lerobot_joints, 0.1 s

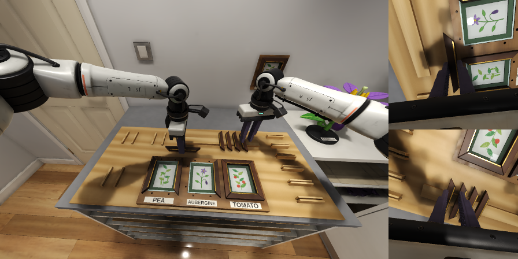R joints 85 33 -84 75 -94 93 31, 554 -208 81, -1 1 -100, -19 98 1, 25. L joints 105 17 -114 86 -74 72 -28, 493 69 75, 0 0 -100, -100 2 0, 19. Torso joints 386. Base. Head 3 43. Camera 153 3 500, 73 3 -68, 4 -100 0
{"right_j1.pos": 85.0, "right_j2.pos": 33.1, "right_j3.pos": -83.8, "right_j4.pos": 74.9, "right_j5.pos": -94.0, "right_j6.pos": 92.6, "right_j7.pos": 30.7, "right_grip.pos": 19, "left_j1.pos": 104.6, "left_j2.pos": 17.5, "left_j3.pos": -113.8, "left_j4.pos": 85.6, "left_j5.pos": -73.9, "left_j6.pos": 72.3, "left_j7.pos": -28.3, "left_grip.pos": 15, "t1.pos": 386.0, "forward.pos": 0.0, "left.pos": 0.0, "turn_left.pos": 0.0, "pan.pos": 2.5, "tilt.pos": 43.0}

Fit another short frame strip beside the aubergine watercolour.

{"right_j1.pos": 85.0, "right_j2.pos": 29.5, "right_j3.pos": -83.9, "right_j4.pos": 66.4, "right_j5.pos": -95.5, "right_j6.pos": 91.3, "right_j7.pos": 35.7, "right_grip.pos": 19, "left_j1.pos": 106.7, "left_j2.pos": 17.6, "left_j3.pos": -115.2, "left_j4.pos": 90.6, "left_j5.pos": -73.4, "left_j6.pos": 70.5, "left_j7.pos": -4.8, "left_grip.pos": 6, "t1.pos": 385.9, "forward.pos": -0.1, "left.pos": 0.0, "turn_left.pos": 0.0, "pan.pos": 2.5, "tilt.pos": 43.0}
